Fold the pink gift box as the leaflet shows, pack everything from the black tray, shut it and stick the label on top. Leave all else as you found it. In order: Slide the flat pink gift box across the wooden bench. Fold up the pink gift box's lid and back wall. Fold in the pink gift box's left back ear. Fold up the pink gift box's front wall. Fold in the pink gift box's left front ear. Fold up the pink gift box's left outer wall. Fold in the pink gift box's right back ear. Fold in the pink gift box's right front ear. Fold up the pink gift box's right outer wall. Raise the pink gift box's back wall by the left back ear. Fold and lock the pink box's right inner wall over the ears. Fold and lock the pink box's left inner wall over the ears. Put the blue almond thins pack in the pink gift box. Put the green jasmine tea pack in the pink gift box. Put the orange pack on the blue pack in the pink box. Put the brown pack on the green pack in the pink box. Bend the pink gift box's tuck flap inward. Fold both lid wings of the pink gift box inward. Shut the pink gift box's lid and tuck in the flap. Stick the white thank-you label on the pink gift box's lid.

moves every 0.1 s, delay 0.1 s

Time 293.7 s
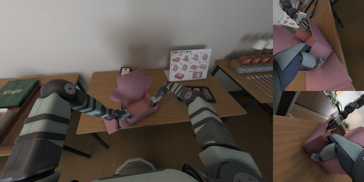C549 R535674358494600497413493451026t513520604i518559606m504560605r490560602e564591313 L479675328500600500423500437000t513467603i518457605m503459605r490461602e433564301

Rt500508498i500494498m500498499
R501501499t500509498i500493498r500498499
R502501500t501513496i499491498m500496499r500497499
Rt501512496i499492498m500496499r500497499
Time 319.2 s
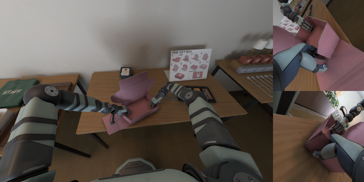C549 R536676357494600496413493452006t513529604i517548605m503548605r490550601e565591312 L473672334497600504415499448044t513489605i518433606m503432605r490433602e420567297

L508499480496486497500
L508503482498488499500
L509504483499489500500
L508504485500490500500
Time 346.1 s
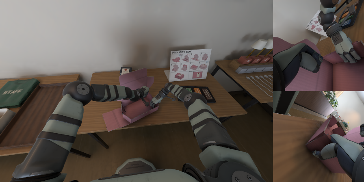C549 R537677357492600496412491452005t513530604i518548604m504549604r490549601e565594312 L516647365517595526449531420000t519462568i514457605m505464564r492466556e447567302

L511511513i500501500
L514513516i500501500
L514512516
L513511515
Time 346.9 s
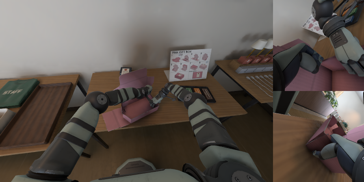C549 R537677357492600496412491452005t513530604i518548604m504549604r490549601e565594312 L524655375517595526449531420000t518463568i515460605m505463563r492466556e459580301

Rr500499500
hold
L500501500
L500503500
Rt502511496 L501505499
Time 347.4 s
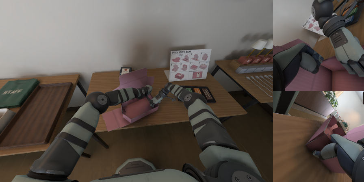C549 R537677357492600496412491452005t513530604i518548604m504549604r489549602e565594312 L525655375517595526449531420000t518463568i515460605m505463563r492466556e460580301

L500506499
L500506499
L499505500
L499506499
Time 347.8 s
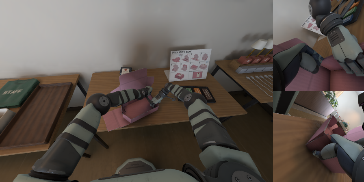C549 R537677357492600496412491452005t513531604i518548604m504549604r489549602e565594312 L525657375517595526449531420000t518463568i515460605m505463563r492466556e460583301

L499507499
L499509499
L499512498
L498513498i499499500
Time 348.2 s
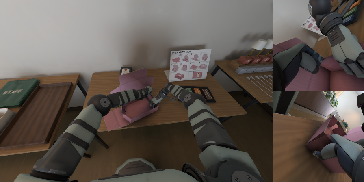C549 R538677358493600496412492453005t513530604i518548604m504549604r489549602e565595312 L525658376518595527449532420000t518463568i515461604m505463563r492466556e461584301

Li499498501
Ri499496499 L498513498
hold
Li499497501
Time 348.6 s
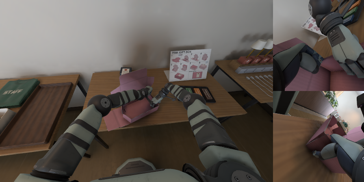C549 R538677358493600496412492453005t513530604i517548604m504549604r489549602e564595312 L526658377518594527449533421000t518463568i515462604m505463563r492466556e461585301

R500507496 L497514497
R499509496 L497515497
R499511496 L497516497i499496501
R499513496m500498500 L498518498
R499515496t501510497 L498519498
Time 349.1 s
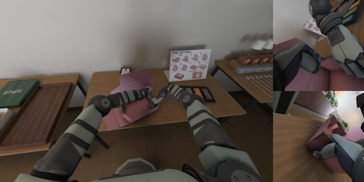C549 R538677359492600496412492453005t513531604i517548604m504549604r489549602e564597313 L525658377518594528449533421000t518463568i514460604m505463563r492466556e461585302

R499516496 L498520498i499497501
R498518496 L498521498
R498520496 Li499497501
R498521495 Li499497501
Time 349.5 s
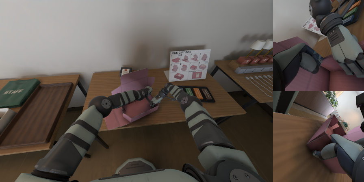C549 R538678360492600496412492453005t513531604i517548604m504549605r489549602e562600313 L526658378519594528449534421000t518463568i514459605m505463563r492466556e462586302

R498521495 L498521500
Li500499500
Li500501500
hold
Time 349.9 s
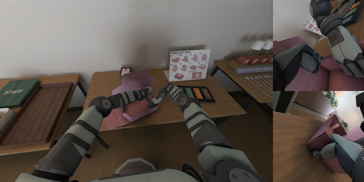C549 R538678360492600497412491453005t512530604i517548604m504549605r489549602e561601313 L526658378519594529449534421000t518463568i514457605m505463563r492466556e462587303

Li500503499
Li500501500
R498519496 L497520500i500502499
R498516496 L497515500
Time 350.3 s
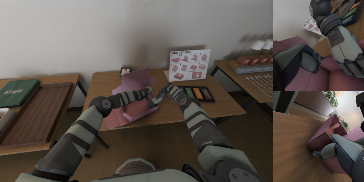C549 R538678360492600497412491453005t512530604i517548604m504548605r489549602e561601313 L526658378519594529449535421000t518463568i514457605m505463563r492466556e462587303

R498513496 L497510500i500503499
R499509496 L498505500
R499507496 L497498498i500503499
R499507496 L493487494
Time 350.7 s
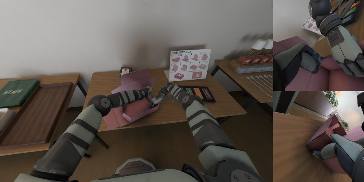C549 R537678359492600496412492452005t513530604i517548604m504548605r489549602e563597312 L525658376518595527449532420000t518463568i514458605m505463563r492466556e461585301

L489475490i500502499
R498506495 L483466485i500499500e474461504
L477468480499499501500e469461501
L467476474497498502500e463464498
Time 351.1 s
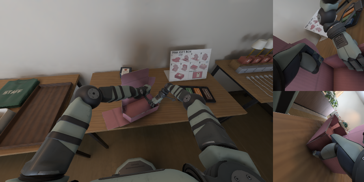C549 R537678358492600496412491453005t513530604i517548604m504549605r489549602e564596312 L520648371517595526449531420000t518463567i515462604m505463563r492466556e454573302

L459484469497498502500
L455489467497498501500
L454493468496498502500
Rt501511496 L454493468496498502500
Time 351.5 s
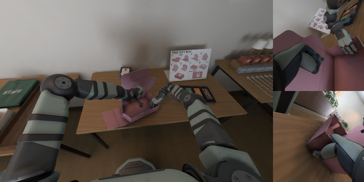C549 R537678358492600496412491453005t513530604i517548604m504549605r489549602e564595312 L503641357514596523451527417000t518463567i515462604m505463563r492466556e438558300

L454493468496497502500
L454493467496497502500
L454493467496498502500e461485479
L455493468496498502500e460487476
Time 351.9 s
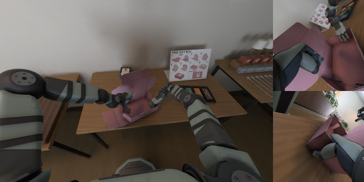C549 R537678358492600496412491453005t513530604i517548604m504549605r489549602e564595312 L484638343511598519453521414000t518463568i515462604m505463563r492466556e422549293

L458493470496498502500e464489475
L466494476497498502500e471491478
L475496483
L487499491499499501500
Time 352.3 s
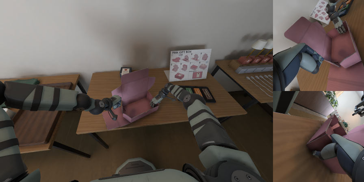C549 R538678358493600496412492453005t513530604i517548604m504548605r489549602e565596312 L469635332508599515455517412000t518463568i515462604m505463563r492466556e407544283

hold
hold
hold
L500500500
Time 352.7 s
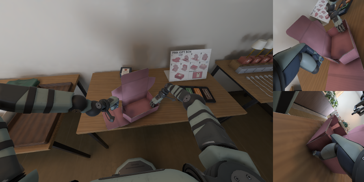C549 R537678358492600496412492453005t513530604i517548604m504548605r489549602e564596312 L467635330507599514456516412000t518463568i515462604m505463563r492466556e404543281

Li500499500
Lt500500503i499496502m500500501
Lt499502516i499484504m499499511r500501505
Lt497517533i499467504m499489529r499497524
Lt496537533i503458500m498464539r498473543
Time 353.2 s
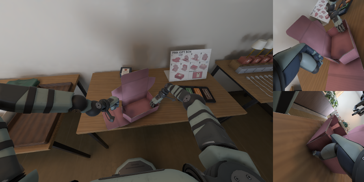C549 R537678358492600496412492453005t513530604i517548604m504548605r489549602e564596312 L467635330507599514456516412000t517464578i514452607m505463570r491467560e404543281

Lt496544518i503466497m499455529r499450538
Lt498530504i503481496m499464512r499453520
Rt502511496 Lt499515498m500478501r499473504
Li501496499r500486499
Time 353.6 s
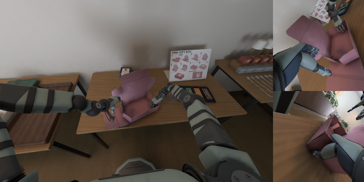C549 R537678358492600496412492453005t513530604i517548604m504548605r489549602e564596312 L467635330507599514456516412078t513507604i517414605m503418606r490420604e404543281

hold
R500500499500500500500 Lm500498500
Lt500501500
Ri500495499
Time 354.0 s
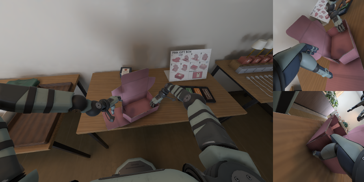C549 R538677358493600497412492452006t513530604i517548604m504549605r489549602e565595312 L467635330507599514456516412081t513510603i518411604m503411605r490410603e404543280

hold
hold
R500499498500500500500i500495498
Rt501511497
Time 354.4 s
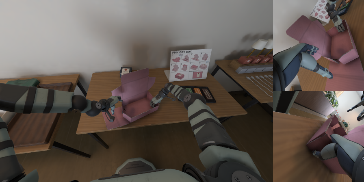C549 R538678358493600497412492452005t513530604i517548605m504549605r489549602e565595312 L467635330507599514456516412081t513511603i518411604m503410605r490410603e404543280

hold
hold
R500499498500500500500
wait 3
Rt501508497i500496498 L500503500499495500500t500497501i500501500m500502500r500501500
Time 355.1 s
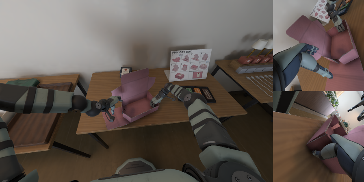C549 R538677358493600497412493452005t513530604i517548605m504549605r489549602e565594311 L467635330507599514456516412081t513511603i518411604m503410605r490410603e404543280

Rt500503499i500499499m500499499 L500506500498489500500m500501500r500504500
Rt500499500i500501500m500501500r500501500 L500509500498485500500t500489503i500505502m500503501
L501510499498483500500t500499500i500502501m500501500r500499499
Ri500501500m500501500r500502500 L500511500498483500500t500501500m500502500r500500499
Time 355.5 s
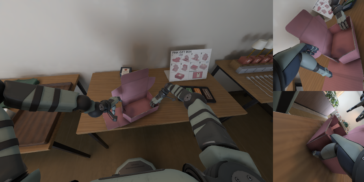C549 R538677358493600497412493452007t513529604i517549605m504549605r489549602e565594311 L466637330506599513468514406081t513506605i517413605m503412606r490414603e409542283

Rt500499500i500501500m500502500 L500510500498483501500
Rt500498500i500503500m500504500r500503500 L500510500498483501500t500501500
Rt500493499i500507500m500507500r500507500 L500510500498483500500m500501500
Rt500491499i500507500m500507500r500507500 L500511500497483500500
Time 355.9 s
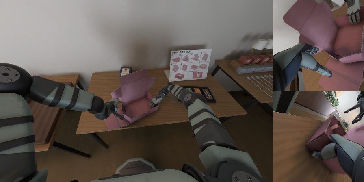C549 R538677358493600497412493452012t513527604i517551605m504552605r489551602e565594311 L466641331502599511492511401081t513507604i517414605m503414605r490414602e423542290

R500498497t500492500i500506501 L499510500497483500500
R499494496498500501500t500497501r500503500 L499510500498483500500
R499486495t500500501 L500510500498482500500
R499471496t500502500 L500510500498482500500
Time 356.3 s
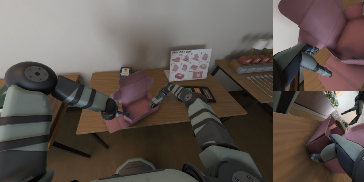C549 R538677357493600496412492452028t512518604i517558605m504558605r489558602e565593311 L465646331499600507516507402080t513507604i517414605m503414605r490414602e434544294

R500458497500501500500 L499510499498483500500
R499450498 L498509499498485501500
R495451498500502499500t500501500i500499499m499499500r500499500 L498508499498487501500
R481463498500507498500t500504499i500497499 L498505499499492500500
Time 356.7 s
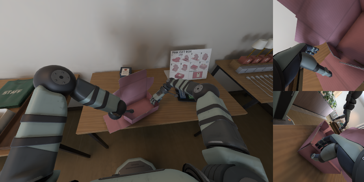C549 R537662356492600495412491453026t513520604i517559606m504559605r489559602e570577312 L465650331497600504540505408080t513507604i517414605m503414605r490414602e444549297

R466480498500513497500t500501500i500499500
R457495497501516496500t500503500i500498500
R456506497500516495500t501507499i500496500m500499500
R464521497499513496500t500499500i500501500m501500500
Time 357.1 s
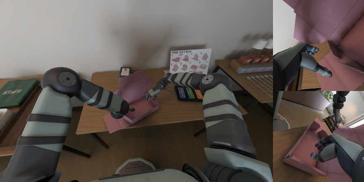C549 R526652356496600497405495468023t513522604i517557605m503558605r489558602e569565312 L464651331497600503547504412080t513507604i517414605m503414605r490414602e445550297

R473536498498510497500
R483544499497508498500
R490543499497505498500
R494535499498503499500
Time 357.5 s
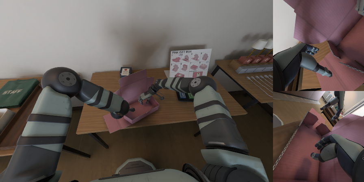C549 R514665356500600494401499484023t513522604i517557605m504558605r489558602e562574314 L465651332497600503546504411080t513507604i517414605m503414605r490414602e446550297

R495525498
R498520498500501500500
R499516498
R500510499
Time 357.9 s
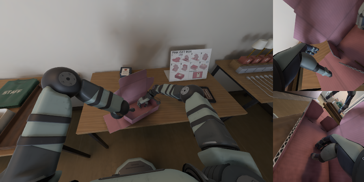C549 R512678356501600492401500486024t513521604i517558605m504558605r489558602e558585314 L465651331497600503546504411080t513507604i517414605m503414605r490414602e446550297

Rm499502501 L500500500
Rt500505500i500497500m499500501
Rt500510498i500494499m500499500
Rt500514497i500492498m500498500
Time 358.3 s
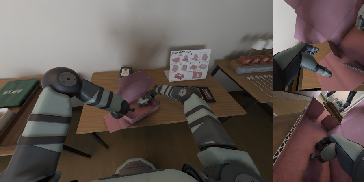C549 R512678357501600493401500487023t513521604i517557605m504557604r489558602e557587315 L465651332497600503546504411080t513507604i517414605m503414605r490414602e446551299

Rt500512497i500495499
Rt499506499i500501500 L500506499500499500500t500504499i500497499m500496500r500496500
Rt499498501i500504501m500501502 L501515497
Rt499489503i501509502m499504503r500501501 L504528496500498500500t500503499i500497499
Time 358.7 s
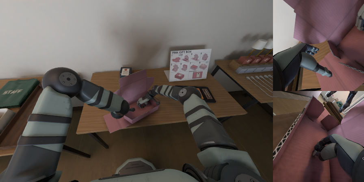C549 R512679357501600493401500486007t514532602i517549603m504554603r489557601e557587315 L465652332497600503547504412081t513508604i518414605m503413606r490413602e446551298

Rt499487503i501510502 L506539496500497500500
Rt499485503i501510502m499505503 L507536497
Rt499485502i500508501m499506503 L504518499
Rt498485502i500507501
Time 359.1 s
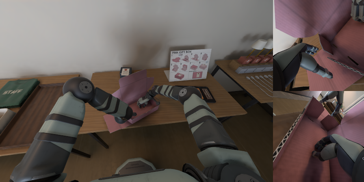C549 R512678357500600493401499486014t514528603i518556605m503555604r489558602e557587315 L467666331497600503549504413081t513511603i518411604m503411606r490410602e452563301

Rt498485502i500506501m500507503
R500500500500500500500t498486502 L500500500
Rt498486502i500503501m500508503
R500501499i500498500m500507503
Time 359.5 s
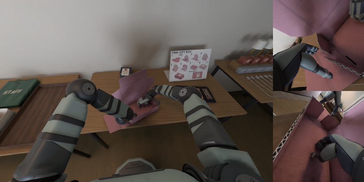C549 R512678357501600493401500487027t513520604i518562606m503556605r489558602e557587315 L467667331497600503549504413081t513511603i518411604m503411606r490410602e452564301

Ri500495499
Rt499498500
Rt500502500 L502500500
R500504497t501508499i500499500 L510502505
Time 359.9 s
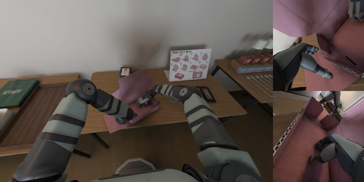C549 R512678357500600493401499487035t512511605i518559605m503559606r489558602e557586314 L467667330497600503549504413081t513511603i518411604m503411606r490410602e452564301

R500506497t501508499m500504501 L520504509501499500500
Rt501507499 L528506513501499499500e515517500
L531506515501499499500e514521500
Rt501506499m499503501 L527504515e514518499
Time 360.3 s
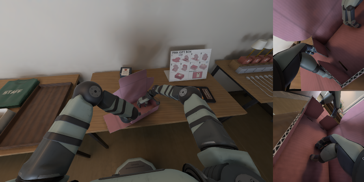C549 R512678358500600493401499487029t512517605i518558605m504559606r489558602e557587315 L475669335497600504550505414081t512511603i517411604m503411605r490410602e457568301

Rt501506499 L525502514e515513497
Rt500507500m499502502 L524501514i501500500e515513497
Rt501507500 L521496512t503500500e511511499
Rm500502502 L513485508i502499500e504498499
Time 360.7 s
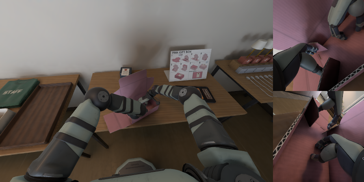C549 R512678358500600493401499487027t512519604i518558605m503559605r489558602e557587315 L486670341497600504550505414081t511510603i517411604m503411605r490410602e463574300

Rt501506499 L504472503t503502500e496483500
Rt500506499m500501501 L495460497501502500500e489467500
L487457491502506500500e483459499
L479469484503511501500e473464499
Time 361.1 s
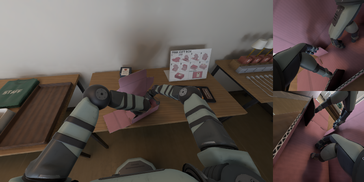C549 R511678357500600493401499486023t513523604i518558605m503559605r489558602e556586314 L489659342497600505550505413081t513510603i518411604m503411606r490410602e462567300

Rt500502500 L473482478504515501500t499500500i499500500
Rt500501500 L471489476504517501500
L470490476505518501500
Rt499500500 L471491476505518501500
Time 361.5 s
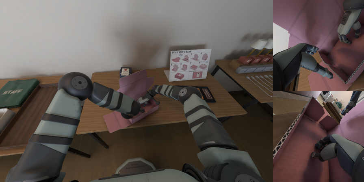C549 R511678357500600493401499486022t513524604i518558605m503558605r489558602e557587315 L479650335498599511531511406081t513511603i518411604m503411605r490410602e450555299

Rm500501502 L472491476504518501500
Rt500499500 L472492477504518501500
L473494480503518501500
Rt499499499 L476496483502516501500
